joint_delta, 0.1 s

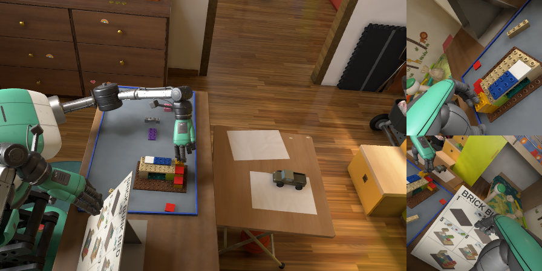R joints 159 62 -68 119 -75 112 -120, 422 -206 1033, 0 0 -100, 100 0 0, 96, tips 15 -12 123, 21 106 124, 4 106 125, -13 107 122, -28 104 102. L joints 122 28 -64 58 103 -91 -62, 706 127 871, 19 5 -98, 4 100 6, 39, tips 15 -19 124, 24 -73 125, 6 -74 126, -10 -41 64, -22 -40 58. Torso joints 27. Base. Camera 648 -717 1821, 10 70 -71, 99 -3 11

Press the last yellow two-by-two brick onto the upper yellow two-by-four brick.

R499498498498498499499500 L480512500518495512497501t500500500i500499500m500500500r500500500l500500501 B500500500
